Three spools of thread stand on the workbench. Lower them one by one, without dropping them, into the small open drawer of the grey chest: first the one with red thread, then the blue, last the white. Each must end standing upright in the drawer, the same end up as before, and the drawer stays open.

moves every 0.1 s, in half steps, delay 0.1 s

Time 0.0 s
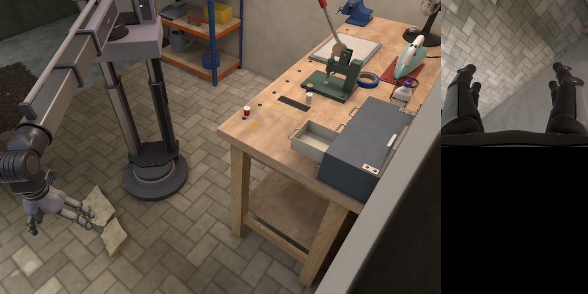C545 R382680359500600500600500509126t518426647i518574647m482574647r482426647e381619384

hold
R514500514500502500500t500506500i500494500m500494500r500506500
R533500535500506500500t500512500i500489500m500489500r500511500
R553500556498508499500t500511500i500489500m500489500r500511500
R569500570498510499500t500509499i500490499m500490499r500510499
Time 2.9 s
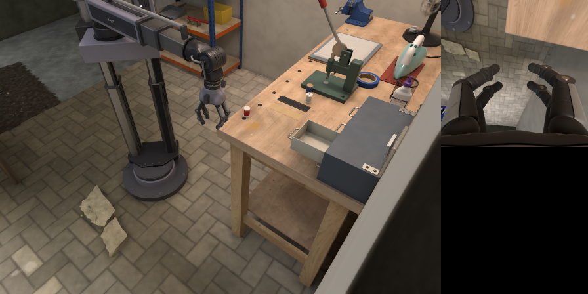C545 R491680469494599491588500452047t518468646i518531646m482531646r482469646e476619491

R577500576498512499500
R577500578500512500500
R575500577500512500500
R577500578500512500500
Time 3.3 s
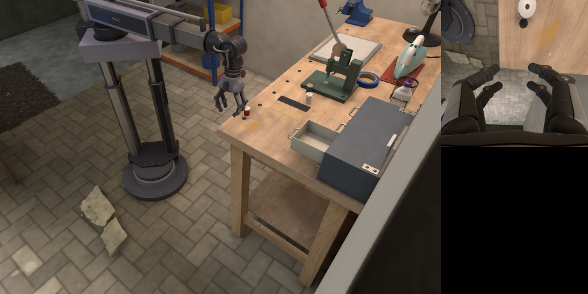C545 R508680486493599490583500444047t518468646i518531646m482531646r482469646e491619506

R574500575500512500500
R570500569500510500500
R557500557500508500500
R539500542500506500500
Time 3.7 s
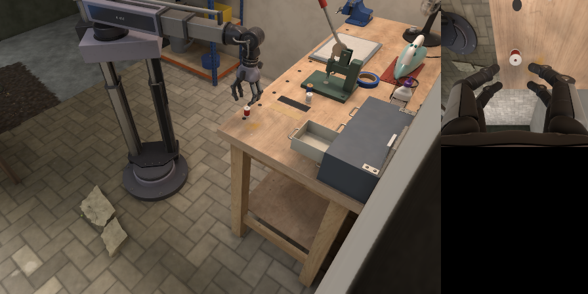C545 R523680501491599489578500437047t518468646i518531646m482531646r482469646e505619519

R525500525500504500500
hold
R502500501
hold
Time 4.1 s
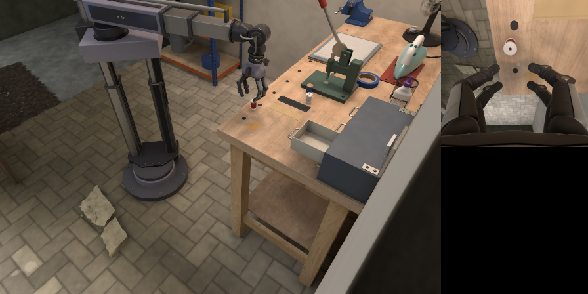C545 R526680505491599489577500436047t518468646i518531646m482531646r482469646e509619521

hold
R507500514t500504500i500496500m500496500r500504500
R523500535
R532500549t500504500i500496500m500496500r500504500
R532500554t500503500i500496500m500496500r500504500
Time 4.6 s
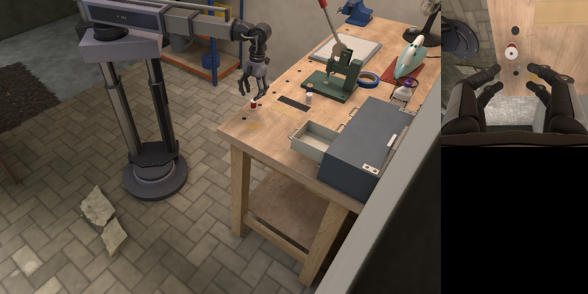C545 R529680509491599490577500436041t518471646i518528646m482528646r482472646e512619527

R523500539t500509498i500487497m500487497r500513497
R510500519t500502500i500497500m500497500r500503500
R501500503t500498501i500503501m500503501r500497501
hold
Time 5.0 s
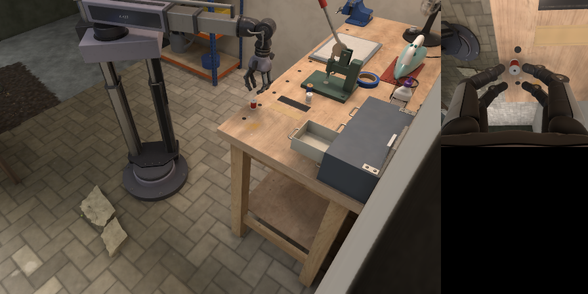C545 R533680516491599489577500436028t518476646i518521645m482521645r482479645e515619531

hold
R500506500
R500518500e500518500
R500532500e500532500
